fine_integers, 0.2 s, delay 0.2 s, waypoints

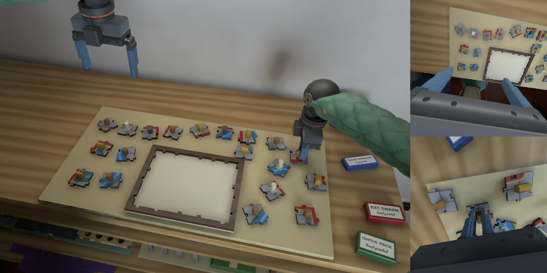R 774 -431 37, 0 0 -100, -99 -14 0, 13. L 639 63 321, 0 0 -100, 0 -100 0, 110. Camera 77 -316 733, 69 18 -70, 27 -96 2
77397,-43129,3739,23752,-20556,-81,1307,63854,6315,32069,-31391,-9,31,11000

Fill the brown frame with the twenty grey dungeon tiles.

76224,-41144,8709,23759,-20560,-45,0,63853,6305,32117,-31402,-8,15,11000
